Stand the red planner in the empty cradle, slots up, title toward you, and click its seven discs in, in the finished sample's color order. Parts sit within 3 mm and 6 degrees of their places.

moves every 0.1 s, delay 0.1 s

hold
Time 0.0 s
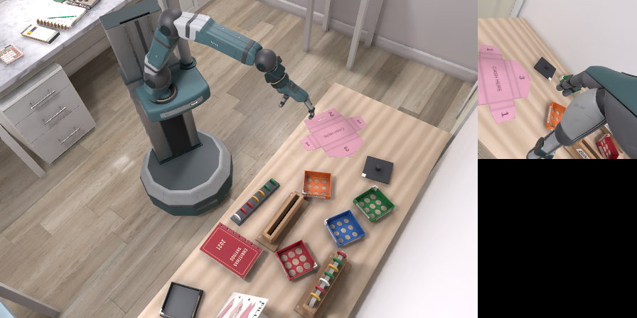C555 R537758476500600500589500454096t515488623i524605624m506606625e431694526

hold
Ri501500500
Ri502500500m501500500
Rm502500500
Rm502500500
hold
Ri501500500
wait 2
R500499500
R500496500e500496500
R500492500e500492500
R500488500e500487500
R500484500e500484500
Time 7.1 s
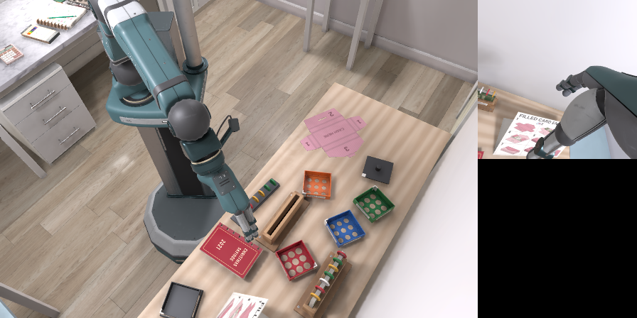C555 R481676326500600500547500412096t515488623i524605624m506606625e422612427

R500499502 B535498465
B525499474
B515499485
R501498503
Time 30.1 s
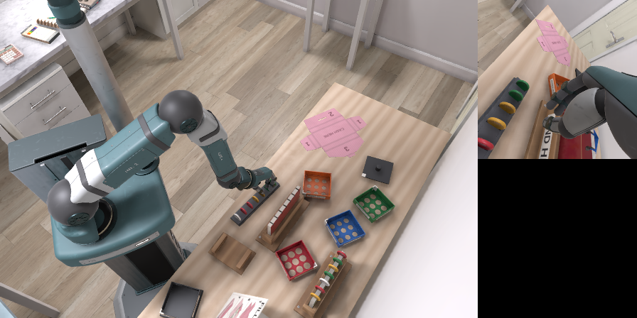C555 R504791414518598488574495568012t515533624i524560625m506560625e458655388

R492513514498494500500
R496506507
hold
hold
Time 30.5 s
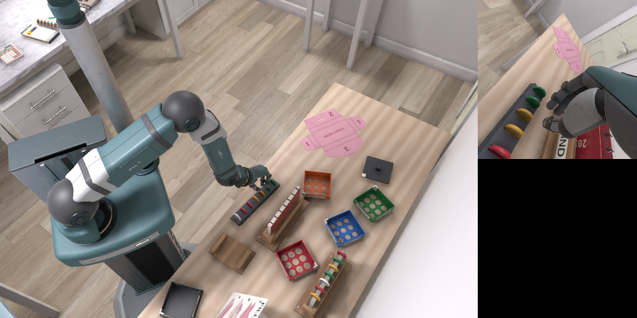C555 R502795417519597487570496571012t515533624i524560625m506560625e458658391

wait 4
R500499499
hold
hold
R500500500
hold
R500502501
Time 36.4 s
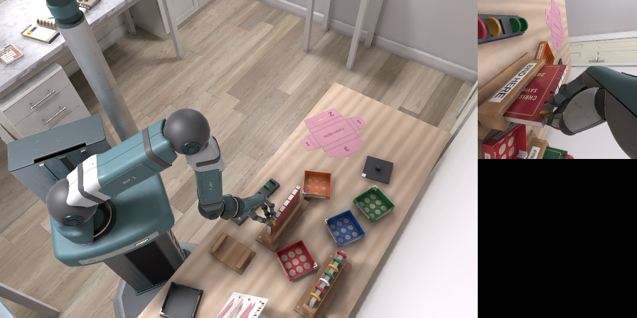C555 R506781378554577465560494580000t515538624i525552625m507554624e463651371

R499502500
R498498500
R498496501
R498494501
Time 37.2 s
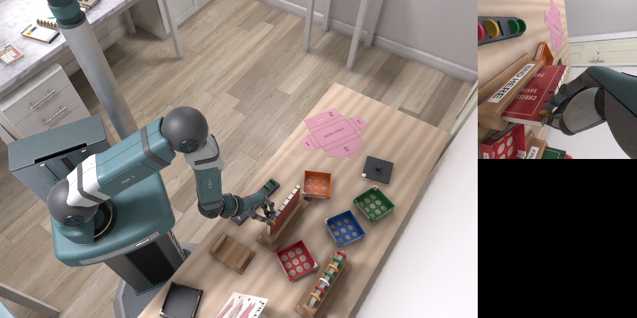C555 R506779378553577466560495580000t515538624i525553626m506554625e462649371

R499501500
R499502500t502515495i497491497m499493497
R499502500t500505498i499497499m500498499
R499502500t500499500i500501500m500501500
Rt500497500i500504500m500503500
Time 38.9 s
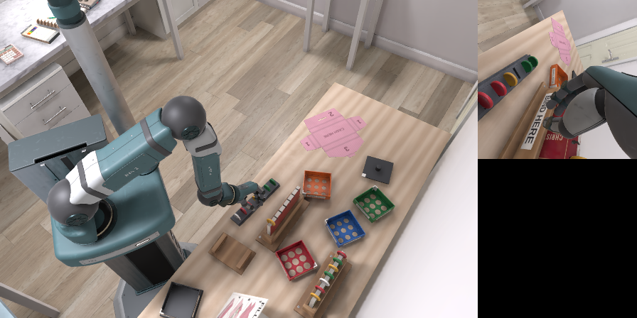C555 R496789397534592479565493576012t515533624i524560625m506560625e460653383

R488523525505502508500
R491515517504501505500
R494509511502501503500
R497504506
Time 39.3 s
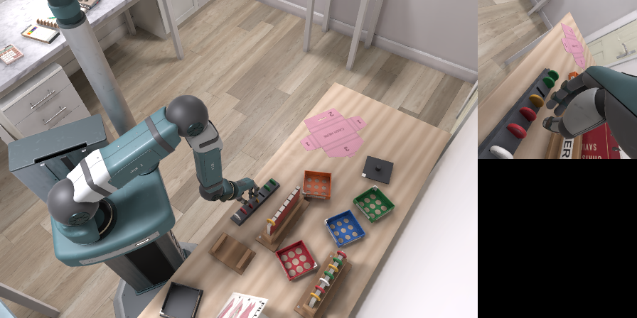C555 R490800407521597485569496573012t515533624i524560625m506560625e460661391

hold
hold
hold
hold
R500503500
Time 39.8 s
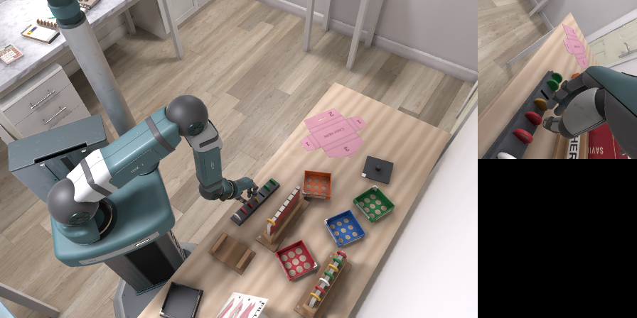C555 R489800408521597486569496573012t515533624i524560625m506560625e460661391

R499507500500500501500
R499513501
R499516501
R499515501
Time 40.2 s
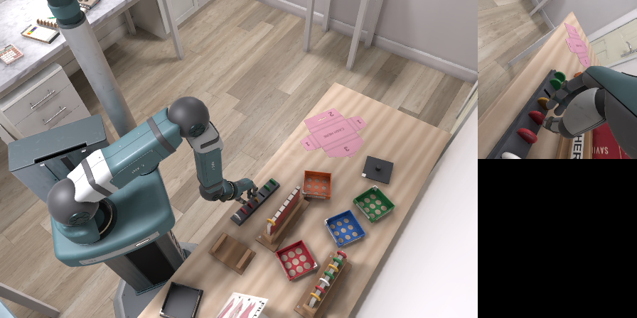C555 R489803408520597485569497573012t515533624i524560625m506560625e460664392

R499511501t500504500i500496500m500495500
R499507500
R500504500t500504500i499496500m500495500
Rt500504500i499496500m500495500
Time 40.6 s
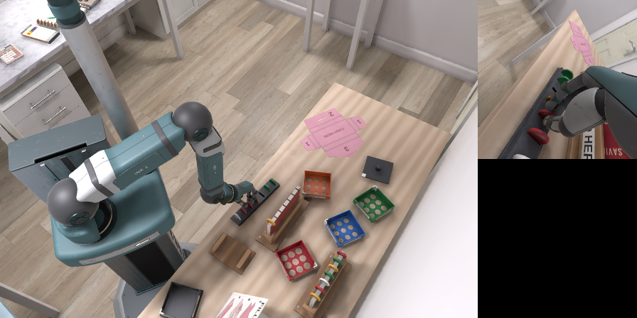C555 R489809408520597486569497573005t515536624i524557625m506556625e461669392

Rt500499500i500496500m500495500
Rt500503499i500499500m500498499
Rt501512496i499497498m500496497
Rt502521492i498494497m499494495
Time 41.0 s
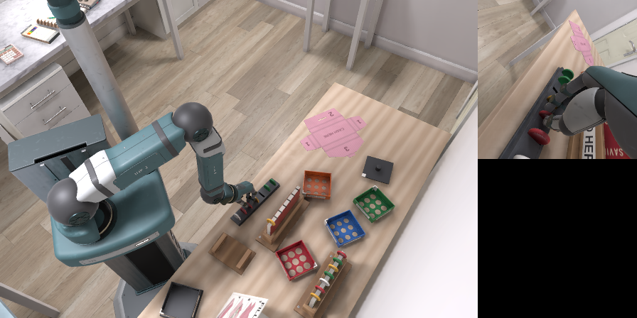C555 R489809408520597486569497573003t515536624i524554625m506553626e461669392

R500495500t502521492i498492496m499492495
R500488499i498491496m499490495
R502476497499500499500t502518493
R505467493498499497500
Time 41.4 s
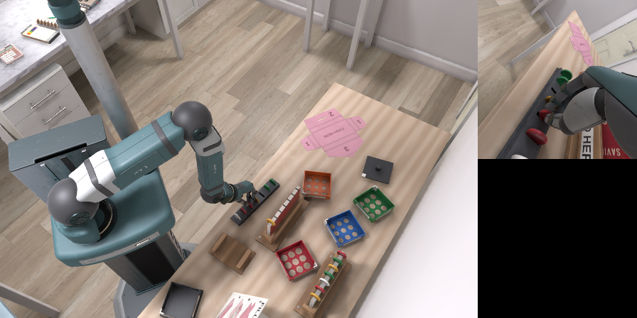C555 R489806408520597485569497573000t515539624i524555625m506554625e460665392

R511461485496498494500
R516460477494497491500
R521461472493496489500
R523463469491496489500
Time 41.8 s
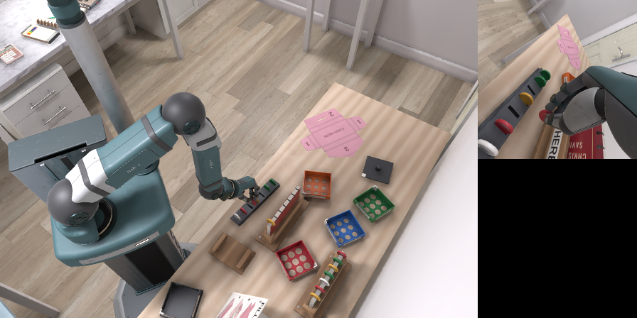C555 R495789401530594481565494576000t515539624i524555625m507554625e458651384

R525465467490496488500
R525468466489496488500
R523478468489497489500
R520489473491497491500
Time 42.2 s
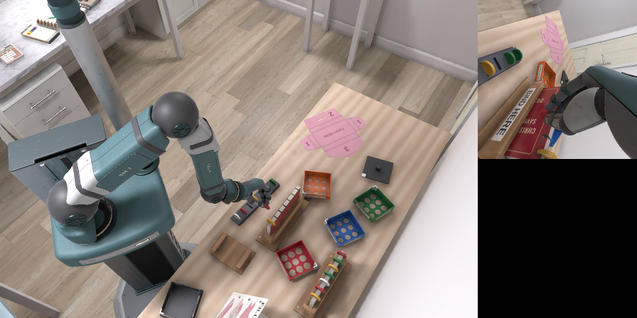C555 R506775389547584471560494580000t515539624i524555625m507554625e457643374

R512501483494498494500
R505508493
R501508498
hold
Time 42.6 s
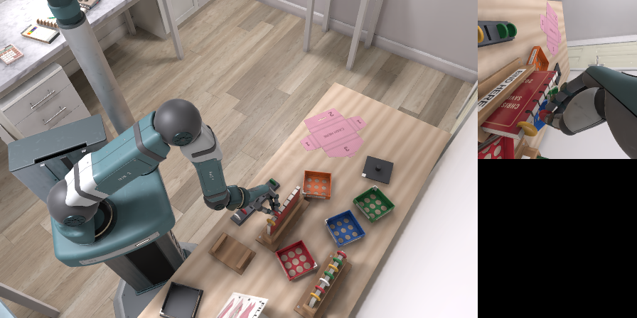C555 R510776383553578467557496582000t515539624i524555625m507554625e460646372

hold
hold
R499501501499500502500
R498502501499500504500
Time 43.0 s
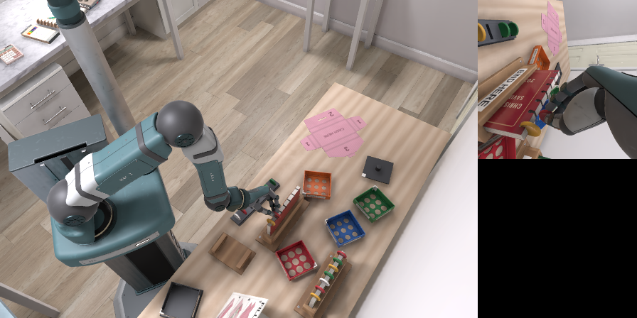C555 R510776383553578467557496582000t515539624i524555625m507554625e460646372

R499505501499500503500
R500507501
R500509500
R500510500
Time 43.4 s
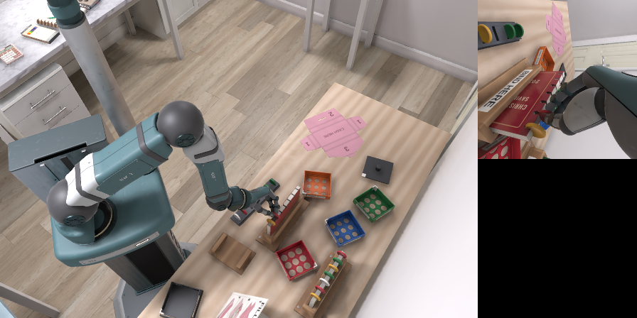C555 R510779383551579466557499582000t515539624i524555625m507554625e461647373

R500509499
R501507499
R501507499
R501507499
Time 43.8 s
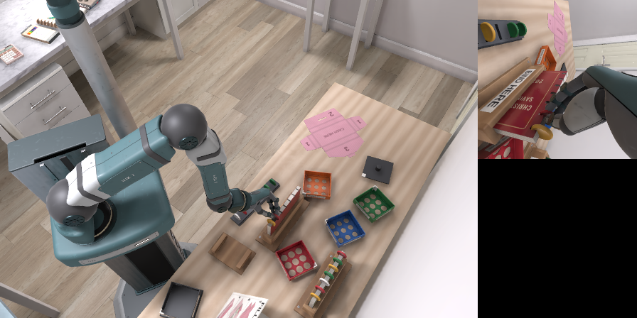C555 R510781383551579466557498582000t514539624i523554624m507554625e462649373

hold
hold
R499503500
R498499501
R498497501
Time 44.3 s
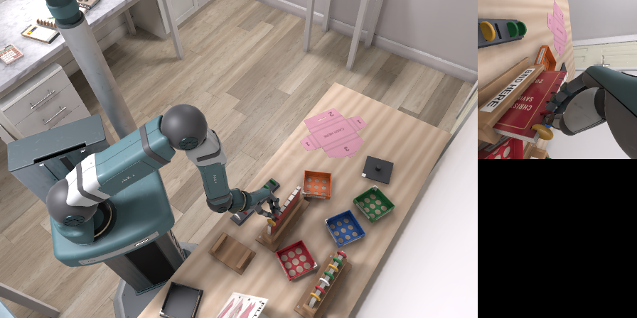C555 R510781383551579466557498582000t514539624i523554624m507554625e461649373

R499495501
R499495500500500500500
hold
hold
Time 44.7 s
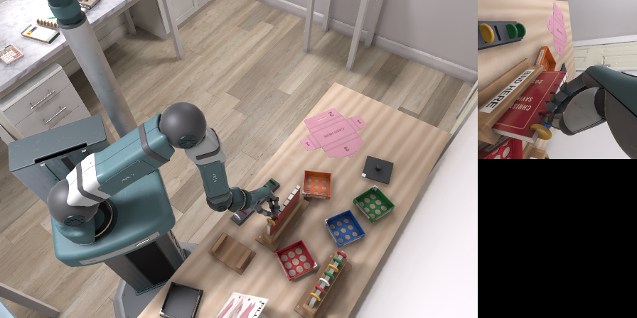C555 R510779383551579466557499582000t515539624i524555625m507554625e461648373

hold
R499500500
R499501500t501514495i499493498m499493497
R499502500t500505498i500498499m500497499
Rt500499500i500501500m500501500
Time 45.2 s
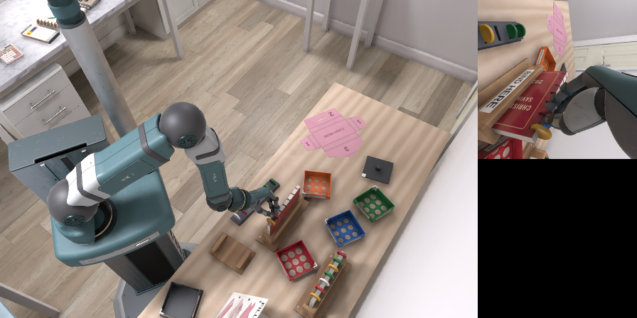C555 R510780383551579466557499582001t515539624i524555625m507554625e461648373

Rt500497500i500503500m500503500
Rt500497500
R500495500
R499491500m500503500
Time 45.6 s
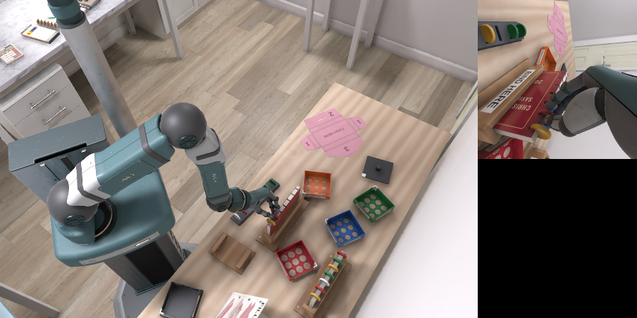C555 R510780383551579466557499582006t515536624i524558625m507557625e461648373

R493488502502501502500t500499500i500501500
R486489506504502503500
R477502511506503505500i500502500
R469518514508504507500t500499501
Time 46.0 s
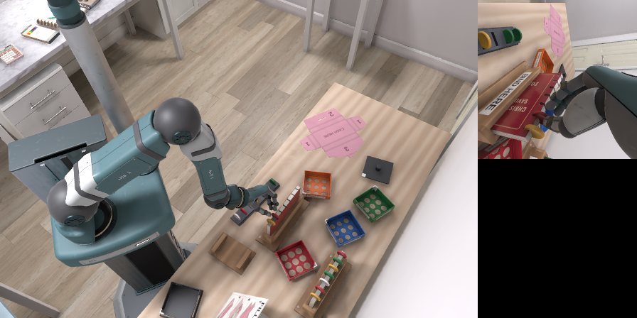C555 R507776384548581468558498581009t515535624i524559625m507560625e458644373

R465529515509505509500
R465532516509504509500
R465532516508504508500
R466531515508504508500
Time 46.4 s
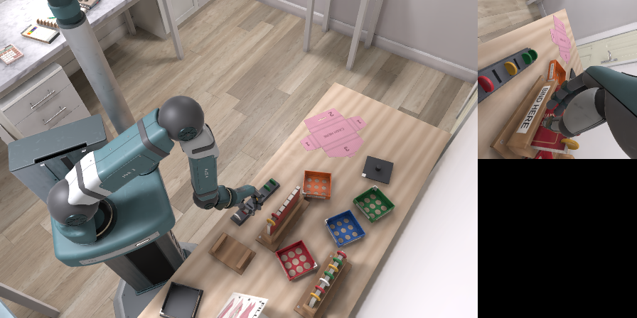C555 R491788391535590476564496577011t515534625i524560625m507560625e461653381

R471528513506504508500
R476523511505503506500
R483516509504502504500
R489510506502501503500
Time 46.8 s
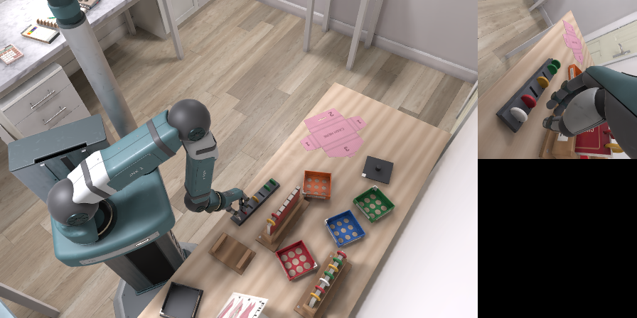C555 R479799395525595482568496573011t515534625i524560625m507560625e462662387

R495504503
R498501501
hold
hold
R500503501
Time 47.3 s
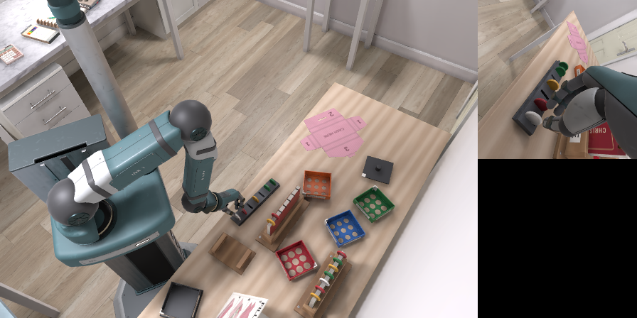C555 R477800396523596483569497573011t515534625i524560625m507560625e461663388

R500507501
R499513500
R498517500500500500500
R499515500
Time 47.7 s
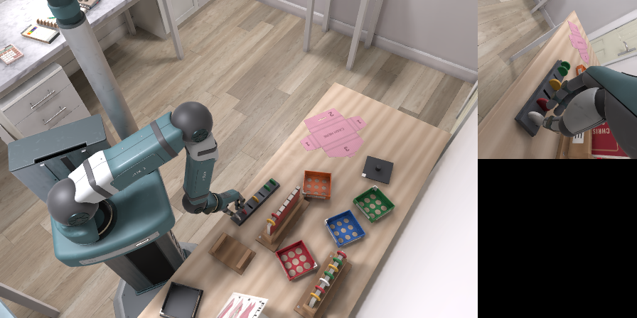C555 R477804396523596483569497573011t515534625i524560625m507560625e463668389

R499511500t500507500i500496501m500495500
R500507500
R500504501t500507500i500494500m500494500
Rt500502499i500492499m500499499
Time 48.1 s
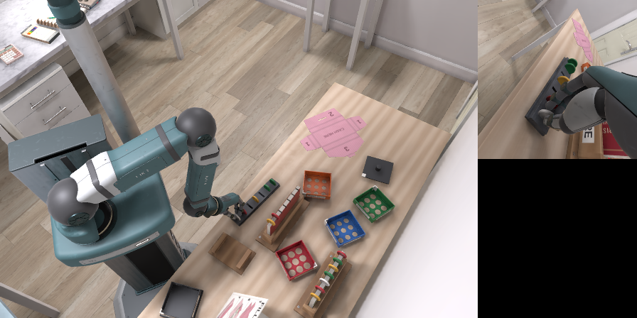C555 R477809397523596483568496573003t515538625i524557626m507556626e463671390

R499501500t501510497i499495498m499496498
Rt502518493i498493497m499493496
Rt503524490i497491496m499490495
R500499500
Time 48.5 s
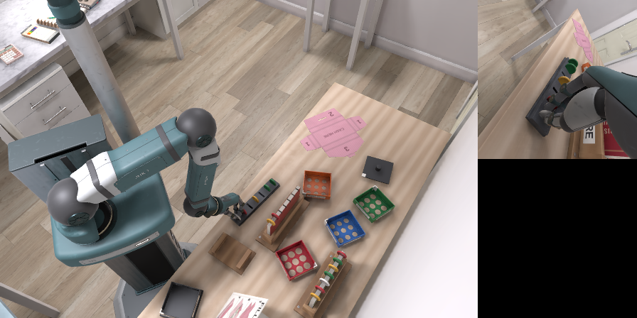C555 R477809397523596483568496573001t514539625i525555626m506556625e463672390

R500494500i497490496m499489495
R501487500
R505475498499499499500i497489495
R511466497498499498500
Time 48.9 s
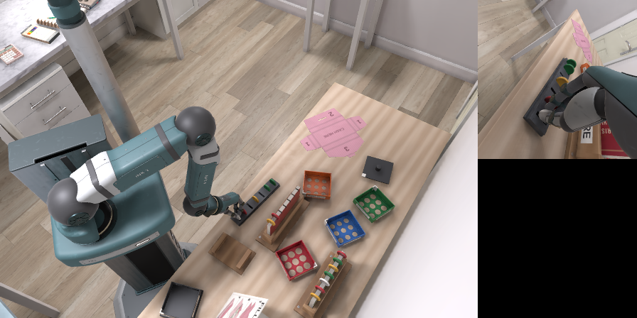C555 R477805397523596483568496573000t514540624i524555626m506556625e462666389

R521460494497498495500
R532459491495498493500
R539462489494497492500
R542464488493496491500
